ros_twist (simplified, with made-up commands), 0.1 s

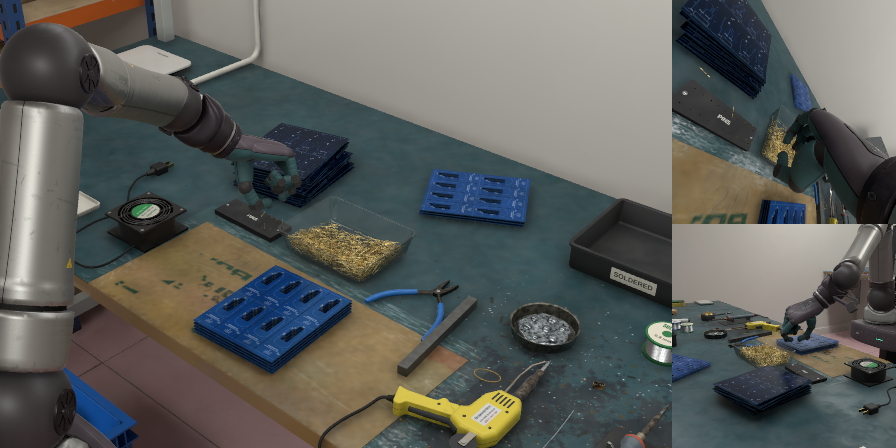R 607 168 71, 1 -38 -93, 99 -13 7, 5, tips 17 33 106, 18 61 108, 7 43 74, -10 40 66, -21 39 60. Base. Camera -263 -746 821, 63 57 -53, 67 -74 -1

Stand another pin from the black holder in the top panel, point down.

twist: {linear: {x: 0.075, y: 0.103, z: -0.097}, angular: {x: 0.09, y: -0.03, z: -0.05}}
gripper: {position: 0.004}
thumb: {thumb_x: 0.000, thumb_y: 0.000, thumb_z: 0.000}
index: {index_x: 0.000, index_y: 0.000, index_z: 0.000}
middle: {middle_x: 0.000, middle_y: 0.000, middle_z: 0.000}
ring: {ring_x: 0.000, ring_y: 0.000, ring_z: 0.000}
little: {little_x: 0.000, little_y: 0.000, little_z: 0.000}
cmd_vel: {linear: {x: 0.000, y: 0.000}, angular: {z: 0.00}}
